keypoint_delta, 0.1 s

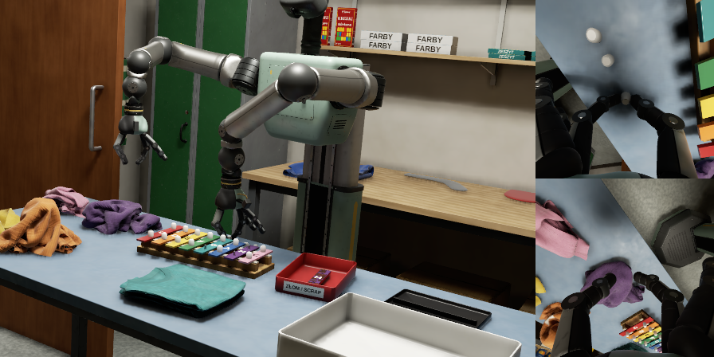R -410 395 2173, 0 100 0, 93 0 37, 24, tips 0 -22 145, 23 102 129, 0 20 147, -23 102 129. L -69 554 1932, 4 100 3, -85 5 -52, 11, tips 0 17 145, 23 -98 133, 0 -12 146, -23 -95 135. Base. Camera 1380, 1 19 98, 100 -8 0

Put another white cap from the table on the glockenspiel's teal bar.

R500500500496500499505500502t500499500i500500500m500501501r500500500 L500475500509499505490500493t500497499i500502502m500504499r500496496 B500500500
